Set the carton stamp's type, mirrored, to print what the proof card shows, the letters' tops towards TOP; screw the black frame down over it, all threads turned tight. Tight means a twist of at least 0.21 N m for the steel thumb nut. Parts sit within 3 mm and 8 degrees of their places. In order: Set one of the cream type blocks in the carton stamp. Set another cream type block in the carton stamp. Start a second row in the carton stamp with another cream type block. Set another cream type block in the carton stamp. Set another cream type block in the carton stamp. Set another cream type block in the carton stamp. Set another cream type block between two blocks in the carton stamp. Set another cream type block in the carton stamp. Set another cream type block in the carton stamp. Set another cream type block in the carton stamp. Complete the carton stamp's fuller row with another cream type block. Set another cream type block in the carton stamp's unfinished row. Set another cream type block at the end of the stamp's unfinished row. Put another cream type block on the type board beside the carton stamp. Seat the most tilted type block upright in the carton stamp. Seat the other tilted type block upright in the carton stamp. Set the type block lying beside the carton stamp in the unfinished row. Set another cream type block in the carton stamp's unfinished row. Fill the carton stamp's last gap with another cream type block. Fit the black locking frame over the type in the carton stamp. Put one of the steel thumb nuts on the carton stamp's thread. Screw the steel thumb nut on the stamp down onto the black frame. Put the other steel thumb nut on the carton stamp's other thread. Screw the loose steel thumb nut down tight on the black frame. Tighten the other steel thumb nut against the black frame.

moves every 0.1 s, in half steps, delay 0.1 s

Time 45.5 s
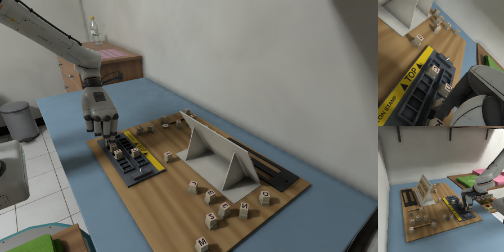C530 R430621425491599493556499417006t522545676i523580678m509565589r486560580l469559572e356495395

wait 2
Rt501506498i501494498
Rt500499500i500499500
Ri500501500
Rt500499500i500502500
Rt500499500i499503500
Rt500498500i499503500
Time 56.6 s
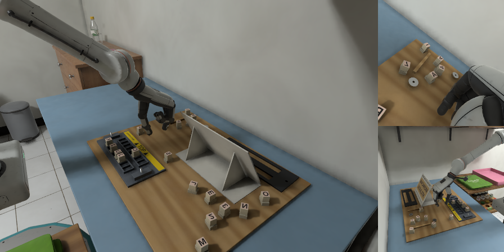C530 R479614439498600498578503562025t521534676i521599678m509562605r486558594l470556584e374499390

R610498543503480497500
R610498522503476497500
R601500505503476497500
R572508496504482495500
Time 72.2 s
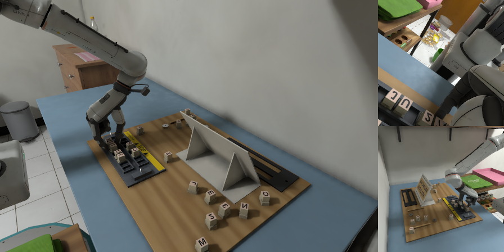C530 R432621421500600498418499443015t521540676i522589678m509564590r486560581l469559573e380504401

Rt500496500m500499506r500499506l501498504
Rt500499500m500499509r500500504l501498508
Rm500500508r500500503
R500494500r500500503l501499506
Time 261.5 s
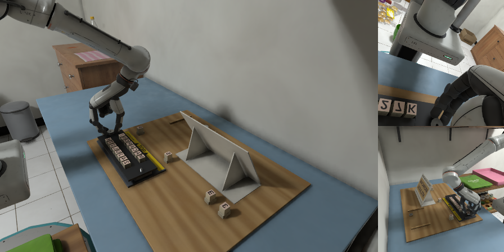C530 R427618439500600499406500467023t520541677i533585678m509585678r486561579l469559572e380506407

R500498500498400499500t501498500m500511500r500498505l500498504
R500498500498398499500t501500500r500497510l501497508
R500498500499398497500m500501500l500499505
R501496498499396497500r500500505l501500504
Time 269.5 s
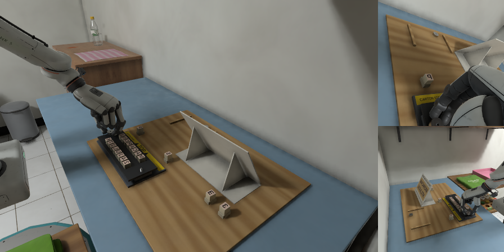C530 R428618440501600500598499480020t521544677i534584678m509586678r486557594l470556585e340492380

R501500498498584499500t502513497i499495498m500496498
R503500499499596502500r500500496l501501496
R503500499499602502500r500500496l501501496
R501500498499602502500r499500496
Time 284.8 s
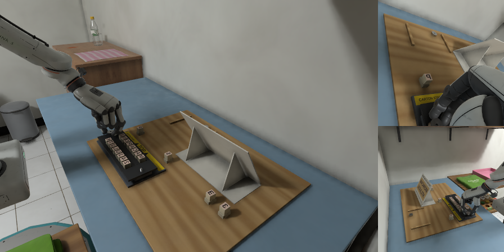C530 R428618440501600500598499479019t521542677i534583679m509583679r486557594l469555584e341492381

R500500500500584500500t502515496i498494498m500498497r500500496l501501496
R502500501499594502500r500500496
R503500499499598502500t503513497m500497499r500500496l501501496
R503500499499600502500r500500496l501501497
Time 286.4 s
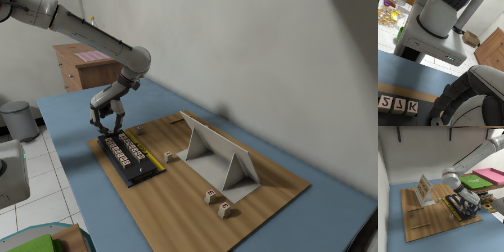C530 R427619440500600497401499490017t521546677i535584679m509584677r486561580l469559572e382506404

R500500494504510500500
hold
Rt505511497i498491497
Rt504508498i498493498m500497499
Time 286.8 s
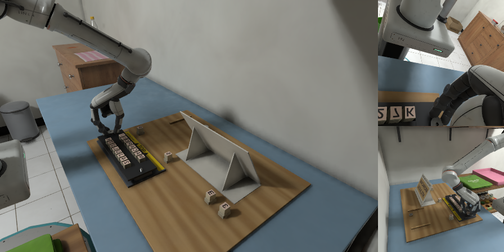C530 R427619440500600498400500499017t521546677i535584679m509584677r485561580l469559572e382506402

R500498496t501503499i499498499m500499499
R500496496500496500500t500499500i500501500m500501500
R501496496500474500500t500499500i500501500
R501496496500448500500t500498500i500502500m500502500
R501498498501420498500t500498500i500502500m500502500
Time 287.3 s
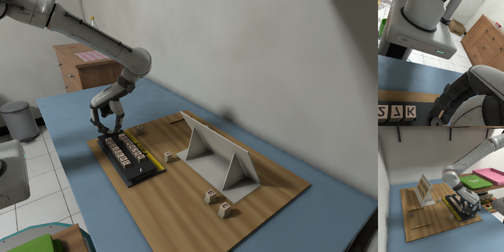C530 R427618439500600499401499485020t521544677i535586679m509586678r485561580l469559572e381506405

R501498498501400498500t500495500i500507500m500506500r500499502l500499502
R499500497498392499500i500508500m500508500r500500505
R498500499496390499500t501497500i499506499m500506500r500497508l501497507
R500498500496390499500m500502500r500499504l501498504
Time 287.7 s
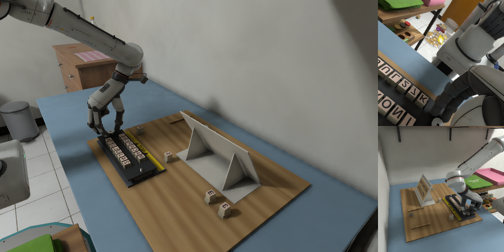C530 R428618439501600500439500421033t521539677i534593679m509594678r485561583l469558574e374504410

R500498500498390499500m500499500r501496506l502497505
R500498500498390499500r500498507l501498504
R498498499499390497500i500499500
R498498499501388498500r500500503l501500503
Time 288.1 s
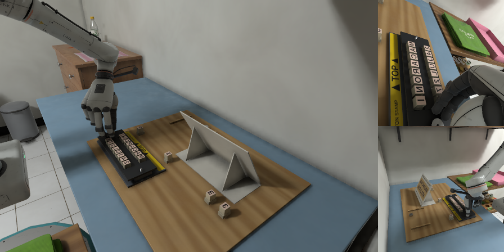C530 R428618440501600499518499402034t521539677i534594678m509594678r486556592l470554581e359497404

R498498499501388498500r500501501l501501502
R496498499501392498500
R496498499503398499500l500501502
R497498497503416499500
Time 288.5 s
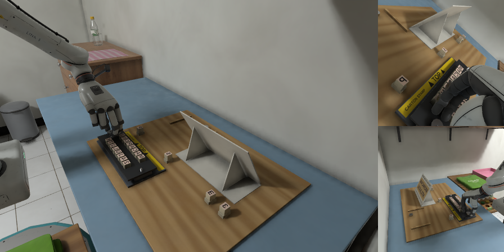C530 R428618440500600499586499448033t521539677i534593678m509593678r486557594l470555584e345492386

R497498497503436499500
R498498499503466499500
R500500500503490499500
R500500500
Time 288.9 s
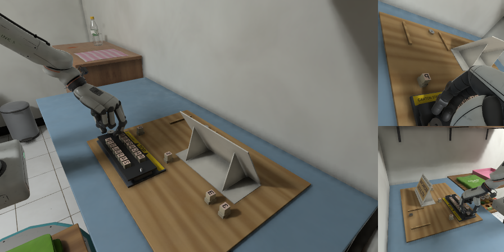C530 R428618440500600499599499486033t521539677i534593678m509593678r486557594l470556585e339492379

hold
hold
hold
R499502497500494500500t500506499i500496500m500495500
R499504497500488500500t500506500
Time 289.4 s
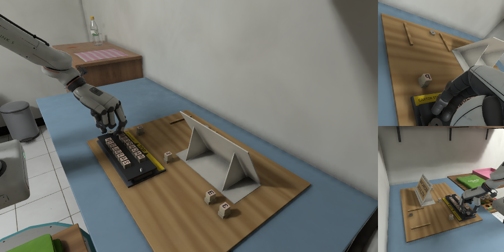C530 R428618440501600500599499486033t521539677i534593678m509593678r486557594l470556585e339492379

R499502497500490500500i500496500m500495500
Rt500499500i500496500m500495500
Ri500496500m500495500
R500500500500504500500i500495500m500495500
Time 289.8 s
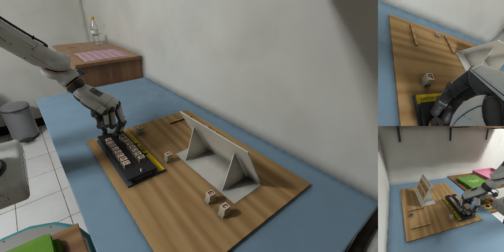C530 R427619440501600500600499492023t521543677i534587678m509586678r486557594l470556585e338492378

R500500500500522500500i500498500m500495500
R500500500500544500500t500503500m500499500
R500500500500566500500t500507499i499498499m500498499r500500498l500500498
R500500500500584500500t501511497i499497498m500496497r500500496l501500496
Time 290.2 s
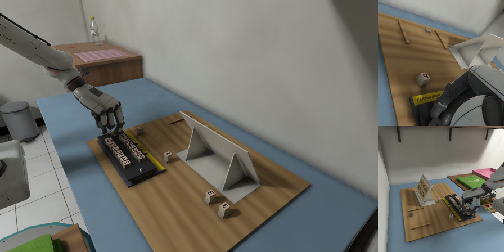C530 R428618440501600500595499468022t521542677i534585678m509584679r486557594l470556585e343492384

R500500500499594502500r500500496
R502500501499600502500t502511497i500496499m500494497r500500496l501501496
R502500501497602501500r500500496l501501496
R503500499497602501500t503511498r500500496
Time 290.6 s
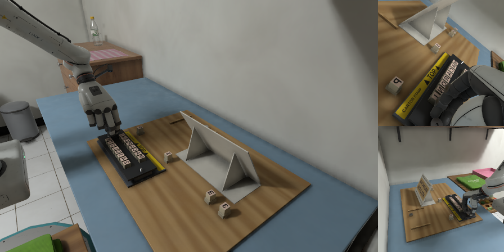C530 R428618440502600500550499414019t520544676i533584677m509584678r486557589l470556580e356496401

R503500499499600502500r500501496l500501497
R503500499501600503500r500501496l500501497
R503500499501602503500
R503500499502602501500t504510498r500501496l500501497
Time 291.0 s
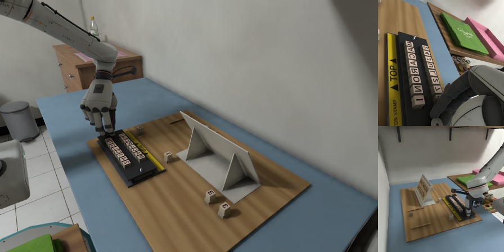C530 R428618439502600499476499403019t520544676i534584677m509585678r486558584l470558576e370503410

R501500496502602501500
R501500496502600501500
R501500496501600503500t505510498r499502498l500501499
R501500496502596501500
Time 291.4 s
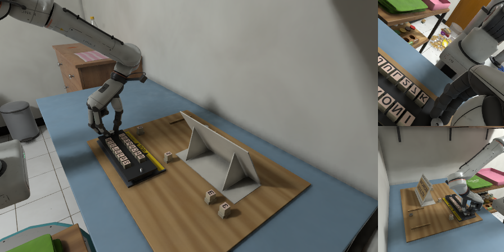C530 R427619440501600498416500446019t520544677i534584678m509585678r486559581l469558573e380506408

R502500494502580501500
R502500494502556501500
R501500496502532501500
hold
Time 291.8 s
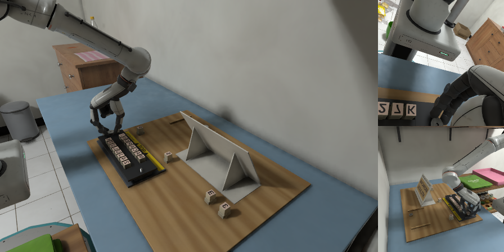C530 R427619440500600497400500496019t520545676i534584678m509585678r486560580l469559572e382506403

hold
R500498494t503507498m499495498
R500496494502496501500t501502500i500499500m500498500
R500496496502474501500t500499500i500501500m500501500
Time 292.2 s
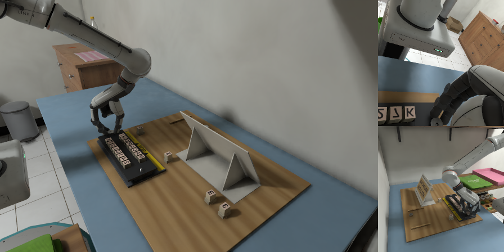C530 R427619439500600498400500498019t521545677i534584678m509585678r486560580l469559572e382506402

R500498496500448500500t500499500i500502500
R501498498499420497500t500498500i500502500m500502499
R500498500501402498500t499498500i500503500m500502500
R500498500498392499500t499495500i500507500m500507500r500499502l500499502
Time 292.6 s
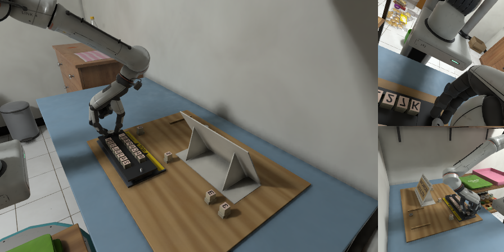C530 R428618439501600499411500454023t521542677i534586678m509587678r486560580l469559572e379506408

R500498500498388499500t500497500r500496504l500500504
R500498500498386499500r500498508l500499505
R498498499498388499500r500499506l501497508
R498498499499388497500r500500504
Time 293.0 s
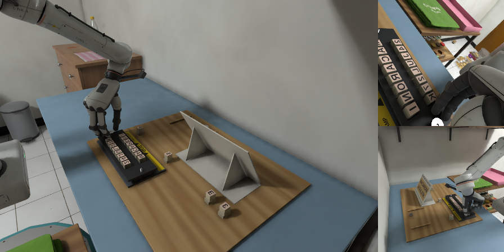C530 R428618439500600500476500403033t521539677i534593678m509594678r486557586l468558577e367501408

R500498500499390497500r500500503l501499503
R498496499499388497500r500500503l501500502
R498496499499390497500r500500503l501500502
R498498499501390498500r500500503
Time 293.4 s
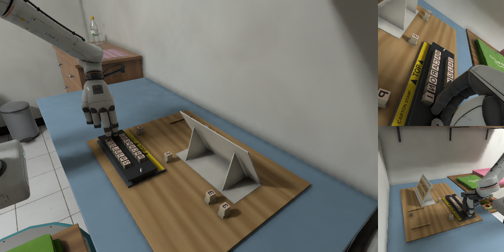C530 R428618440501600499557499418033t521539677i534593678m509592678r486557590l469556582e352494395

R498500499501396498500r500500503l500499502
R496498499501412498500
R496498499503436499500
R498498499503464499500
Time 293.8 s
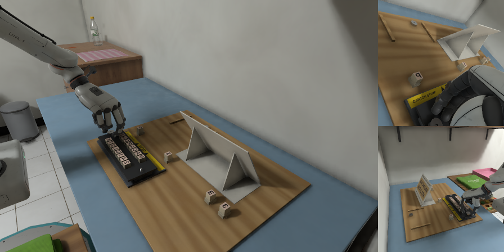C530 R428618440501600499597499476033t521539677i534593678m509593678r486557593l469555585e340492380

Rm500501500
hold
hold
R503502499500494500500t500506500i500496500m500495500
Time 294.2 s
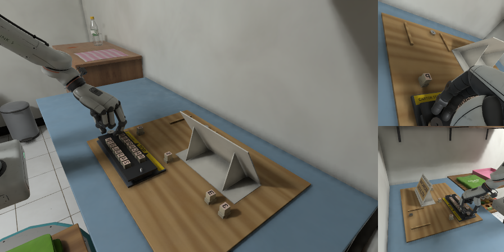C530 R427618440501600500599499486033t521539677i534593678m509594678r486557593l469555585e339492379

R503502499500488500500
Rt500506500i500496500m500495500
Rt500500499i500496500m500495500
Rt500500499i500496500m500495500
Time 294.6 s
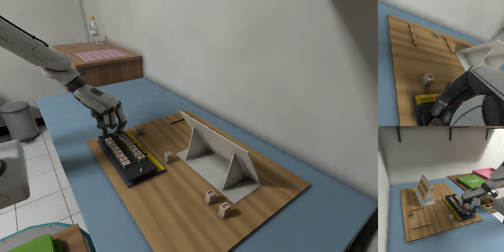C530 R428619440501600499600499491024t521543677i534589678m509588678r486557593l469555585e338492378

R501500498500502500500i500495500m500495500
R501500498500520500500i500495500m500495500
R500500500500544500500t500499500i500495500m500499500
R500500500500568500500t501503499i499500499m500499499l501500499
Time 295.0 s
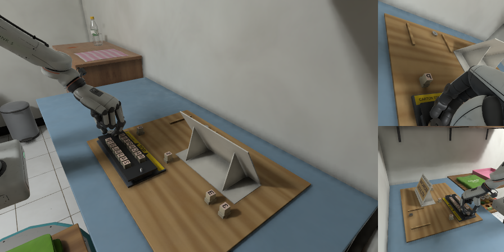C530 R428618440501600500598499480020t521542676i534584678m509583679r486557593l469555585e341492381

R500502500500584500500t501507499i499499499m500498498r500500498l501501497
R500502500499592502500t502511498i499498499m500495498r500500496l501501496
R500500500499600502500i499496499r500500496l501501496
R501500498499600502500t502510498i499495499r500500496l501501496
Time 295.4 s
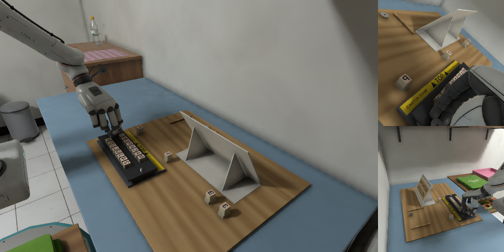C530 R428618440502600500566499425019t521544676i534584678m509584678r486557591l470556582e353494397

R503502499499602502500m499494498r500500496l501501497
R503502499499602502500r500501496l500501497
R503502499499600502500r500501496l500501497
R503502499501600503500
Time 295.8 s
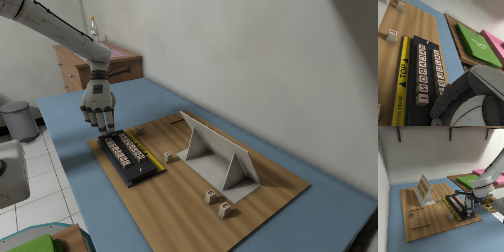C530 R428618439502600499494499400018t521544676i534584678m509583678r486558586l470557577e367501409

R503502499501600503500r500501496l500501497
R503502499502600501500
R503502499502600501500r499501497l500501497
R501500496502598501500
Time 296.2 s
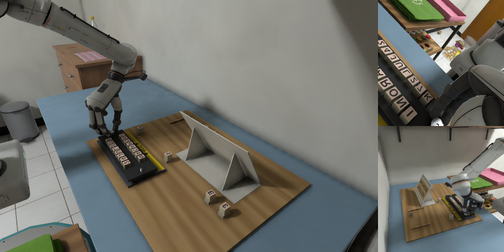C530 R427618439501600498426499432018t521545676i534584678m508583678r486558582l469559574e379506409

R503500497502594501500r499502498
R503500497504578500500
R501500496504556500500
R501500496503532499500
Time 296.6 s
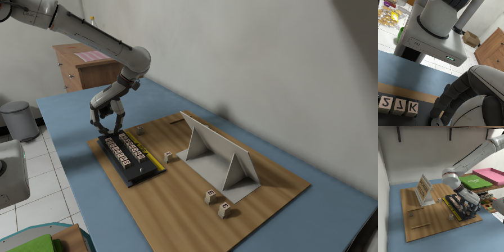C530 R427619439500600497401500489018t521545676i534584678m508583678r485560580l469559573e382506403

hold
hold
R501498496t501506498i499496498m500496498
R501496496503496499500t500502499i500499499m500499499
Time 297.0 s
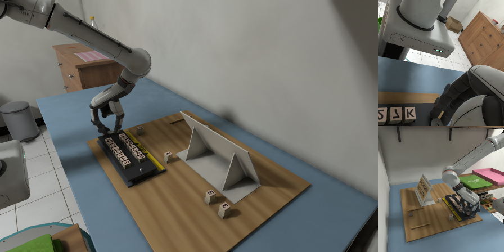C530 R427619439500600498400500499018t521545676i534584678m508583678r485560580l469559573e382505402

R501496496502478501500t500499500i500501500m500501500
R501498496500456500500t500499500i500501500m500501500
R501500498499430497500t500498500i500502500m500501500
R501498498499412497500t500497500i500503500m500502500
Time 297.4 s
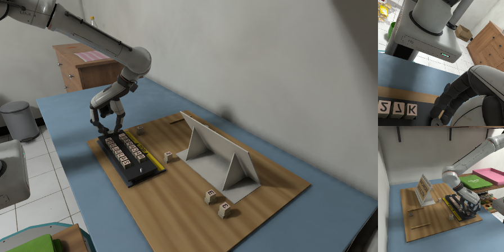C530 R427618439500600499403500475021t521543676i534585678m508585679r485560580l469559573e381506406

R501498498498402499500t500494500i500507500m500507499r500499502l500499502
R501500498498400499500t500496500i500507500m500509499r501496504l500499504
R500500500498398499500t500499500r500498508l500498504
R498498499498400499500m500502500r500499506l501498508
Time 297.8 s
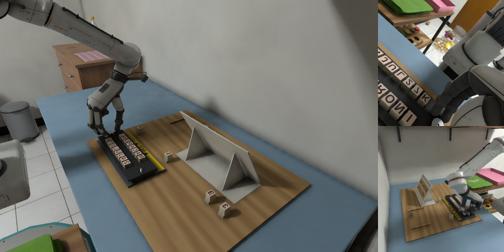C530 R428618439501600500446500416033t521538676i534593678m508593678r486557583l469558575e373504410

R498498499498400499500r500500504
R498498499498400499500r500500503l500501504
R498498499499402497500r500500503l501500503
R498498499501400498500r500500503
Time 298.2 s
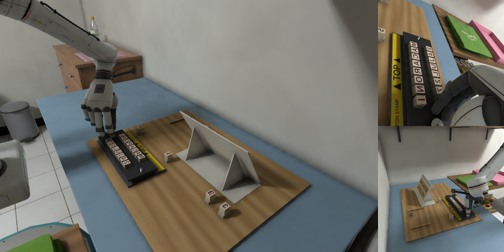C530 R428618440501600499519499402033t521539676i534594678m508594678r486557589l469557582e359497404

R498498499501400498500r500500503l501498502
R499498497501400498500r500500503
R497498497501404498500m501501500
R497498497503412499500
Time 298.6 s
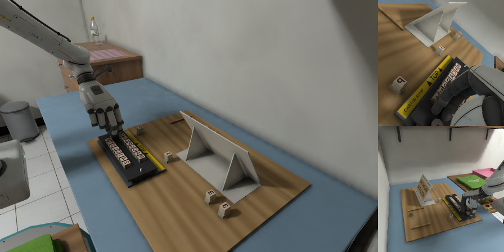C530 R428618440501600499582499443033t521539676i534594678m508594678r486557593l470555584e346492388

R496498499503428499500
R498498499503446499500
R499500497503472499500
R499500497
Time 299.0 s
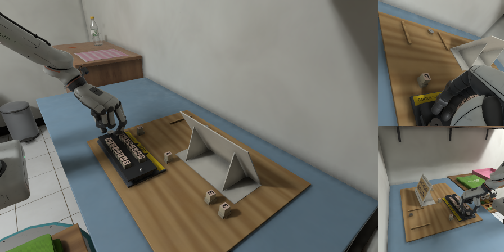C530 R428618440501600499599499490033t521539676i534594678m509594677r486557594l470555584e338492378

R500498500501500498500
hold
hold
R499502497502494501500t500501500i500497500m500498500
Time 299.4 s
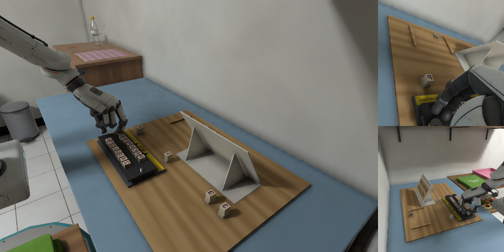C530 R428618440501600499600499491033t521539676i534594678m509594677r486557594l470555584e338492378

R499504497501488503500t500504500i500495500m500496500
R499504497
R500500500500498500500i500495500m500496500
Rt500498500i500495500m500496500
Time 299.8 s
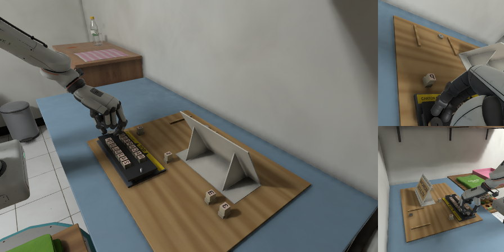C530 R428619440500600500600500496026t521542676i534589678m509590677r486557594l470555584e337492377

R500500500500504500500i500495500m500496500
R501500498500522500500i500495500m500496500
R501500498500544500500i499499500m500496501
R501502498500568500500m500499500
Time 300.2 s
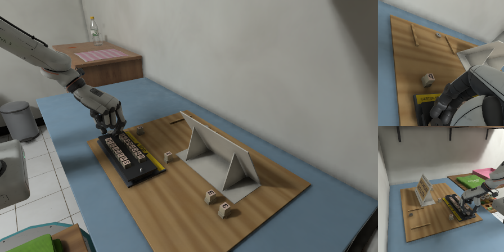C530 R428619440501600500599499485023t521540676i534584678m509586678r486557594l470555584e340492380

R500502500500584500500t501504500i499498499r500500499
R500500500499594502500t501507499i499495499m499498499r500501496l501501497
R500500500497598501500t501510498i499494498m499497498r500500496l501501496
R500502500497602501500r500500496
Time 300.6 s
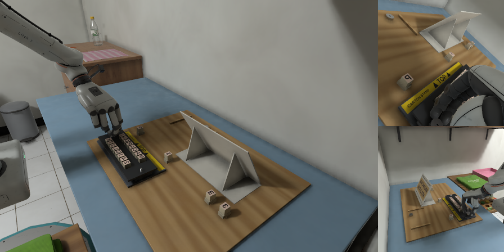C530 R428618440502600501569499428020t521542676i533584678m509584678r486558591l470556583e352494396

R501502498499602502500t502510498i499493498m500496499r500500496l501501496
R501500498501602503500t502509498r500500496
R501500498501602503500r500501496l501501497
R501502498501602503500r500501496l500501497
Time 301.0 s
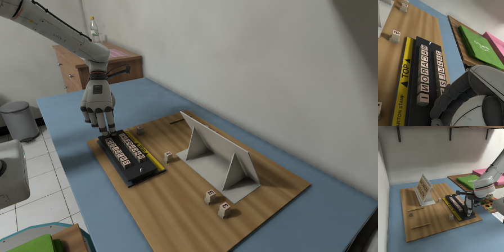C530 R428618439503600499498499400019t520544676i534583678m509584678r486557586l470557578e366501409

R501502498501602503500
R501502498501602503500r499501496l500501497
R501502498502604501500
R501502498502602501500r499501497l500501497
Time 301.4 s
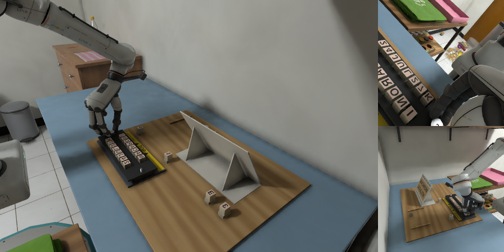C530 R427619439502600497428499431019t520544676i534583678m509584678r486558582l470558575e378506409

R501502496504596501500
R501500496504580500500r500502498
R501500496504558500500
R501500496504532500500
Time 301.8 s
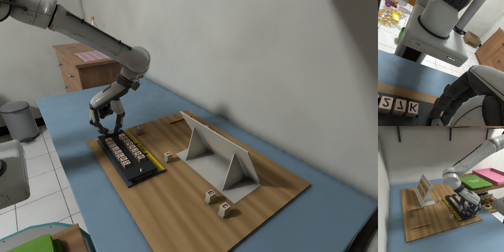C530 R427619439500600497401500489019t520543676i534583678m509584678r486560580l469559572e381506403

R501500496503510499500
hold
hold
Rt503507499i499495499m500497499
R503496499500496500500t501502500i500498500m500499500
